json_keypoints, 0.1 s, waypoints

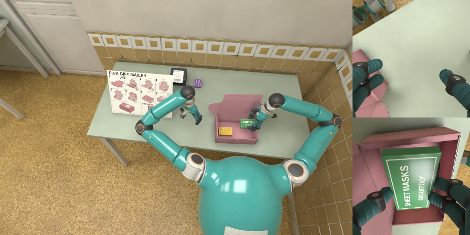R 407 -86 139, 0 26 -97, -100 2 1, 49, tips 0 -33 145, 12 36 147, -12 30 146. L 394 263 172, -1 -9 -100, 53 85 -8, 77, tips 0 48 146, 12 -46 147, -12 -46 147. Base. Camera -196 262 1174, 50 7 -86, 9 -100 -3
{"right": {"points": [406.9, -116.3, 255.4, 441.1, -86.2, 139.2, 372.1, -85.0, 139.6], "thumb": [0.0, -32.9, 145.0], "index": [11.5, 35.8, 146.6], "middle": [-11.5, 30.4, 146.3]}, "left": {"points": [395.0, 274.4, 291.1, 419.7, 304.2, 167.6, 368.7, 222.3, 175.6], "thumb": [0.0, 47.7, 145.8], "index": [11.5, -46.3, 146.7], "middle": [-11.5, -46.1, 146.5]}, "base": [0.0, 0.0, 0.000]}

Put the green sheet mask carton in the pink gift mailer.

{"right": {"points": [407.3, -103.8, 239.1, 433.6, -71.5, 123.4, 379.5, -72.8, 123.4], "thumb": [0.0, -14.4, 140.6], "index": [11.5, 15.5, 142.3], "middle": [-11.5, 20.0, 144.3]}, "left": {"points": [394.8, 274.0, 291.7, 420.0, 304.1, 168.3, 368.7, 221.7, 176.1], "thumb": [0.0, 47.5, 145.8], "index": [11.5, -46.7, 146.7], "middle": [-11.5, -46.3, 146.5]}, "base": [0.1, 0.3, 0.000]}
